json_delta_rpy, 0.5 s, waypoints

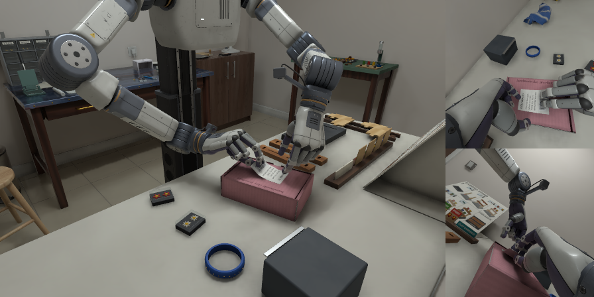R 493 -185 879, 78 25 -57, 55 17 82, 0, tips 15 42 123, 24 54 124, 7 54 124, -10 42 56, -22 42 51. L 544 -144 893, -41 -8 -91, -70 67 26, 31, tips 15 -15 124, 15 -79 125, 6 -43 74, -10 -40 66, -21 -40 59. Camera 896 -671 1224, -66 61 -44, 68 74 0

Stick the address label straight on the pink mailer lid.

{"right": {"position": {"x": -1.1, "y": -0.2, "z": -0.7}, "thumb": {"thumb_x": -0.5, "thumb_y": 0.4, "thumb_z": -0.1}, "index": {"index_x": -0.6, "index_y": 0.8, "index_z": 0.2}, "middle": {"middle_x": -0.7, "middle_y": -0.3, "middle_z": -0.3}, "ring": {"ring_x": -0.1, "ring_y": 0.6, "ring_z": -0.6}, "little": {"little_x": 0.6, "little_y": -0.7, "little_z": 0.2}}, "left": {"position": {"x": -11.5, "y": -2.8, "z": -22.1}, "rotation": {"roll": 0.3, "pitch": 0.1, "yaw": 0.0}, "grip": 0.31, "thumb": {"thumb_x": -0.1, "thumb_y": -0.2, "thumb_z": 0.0}, "index": {"index_x": 0.3, "index_y": -0.3, "index_z": 0.1}, "middle": {"middle_x": 0.0, "middle_y": 0.0, "middle_z": 0.1}, "ring": {"ring_x": 0.0, "ring_y": 0.1, "ring_z": 0.0}, "little": {"little_x": 0.3, "little_y": 0.0, "little_z": 0.1}}}
